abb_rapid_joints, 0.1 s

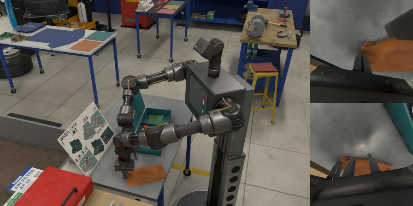R joints 81 12 -114 84 -56 1 43, 499 -73 897, -8 15 -98, -87 -49 -1, 36. L joints 73 -11 -113 40 -65 3 39, 567 9 855, 0 0 -100, -96 28 0, 3. Torso joints 873. Base. Camera 734 1236 2168, -23 -81 -54, -96 29 -2
T_ROB_R: MoveAbsJ [80.6,11.6,-113.8,83.6,-56.5,0.7,42.9], vmax, fine, tool0;
T_ROB_R: g_MoveTo 36.3;
T_ROB_L: MoveAbsJ [72.7,-11.2,-112.8,40.2,-64.7,3.1,39.5], vmax, fine, tool0;
T_ROB_L: g_MoveTo 2.6;
Set_torso [873.3];
Set_base [0.0,0.0,0.0];

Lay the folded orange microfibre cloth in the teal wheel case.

T_ROB_R: MoveAbsJ [80.6,11.6,-113.8,83.5,-56.5,0.8,42.8], vmax, fine, tool0;
T_ROB_L: MoveAbsJ [72.7,-11.0,-112.7,40.7,-64.8,2.8,39.7], vmax, fine, tool0;
T_ROB_L: g_MoveTo 4.2;
